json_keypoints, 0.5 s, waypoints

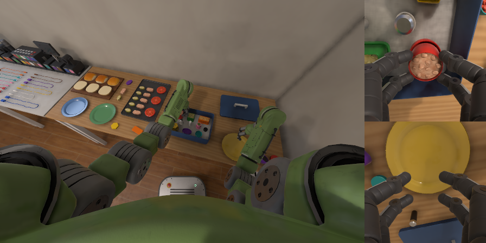R 377 -387 124, 0 0 -100, 44 90 0, 38, tips 19 -27 146, 18 27 146, -18 27 147, -18 -27 146. L 598 15 84, 4 12 -99, 27 95 13, 34, tips 19 25 146, 18 -25 146, -18 -25 146, -18 26 146. Base. Head 0 60. Camera 100 -1 820, 49 0 -87, 0 -100 0
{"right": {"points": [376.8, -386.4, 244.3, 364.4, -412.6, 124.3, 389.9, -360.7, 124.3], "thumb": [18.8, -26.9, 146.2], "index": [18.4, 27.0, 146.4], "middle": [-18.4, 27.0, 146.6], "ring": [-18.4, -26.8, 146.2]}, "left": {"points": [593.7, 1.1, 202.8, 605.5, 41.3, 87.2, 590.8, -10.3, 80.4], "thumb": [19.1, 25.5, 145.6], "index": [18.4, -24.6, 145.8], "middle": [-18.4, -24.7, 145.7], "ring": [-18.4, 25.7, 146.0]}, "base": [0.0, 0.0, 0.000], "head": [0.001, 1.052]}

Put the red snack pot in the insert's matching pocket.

{"right": {"points": [376.9, -386.5, 244.1, 364.5, -412.9, 124.1, 390.1, -360.8, 124.1], "thumb": [18.8, -26.9, 146.1], "index": [18.4, 27.2, 146.4], "middle": [-18.4, 27.2, 146.5], "ring": [-18.4, -26.9, 146.2]}, "left": {"points": [593.3, 1.2, 199.0, 606.2, 44.0, 83.7, 589.9, -13.1, 76.2], "thumb": [19.2, 28.6, 146.0], "index": [18.4, -27.9, 146.3], "middle": [-18.4, -27.9, 146.1], "ring": [-18.4, 29.0, 146.3]}}
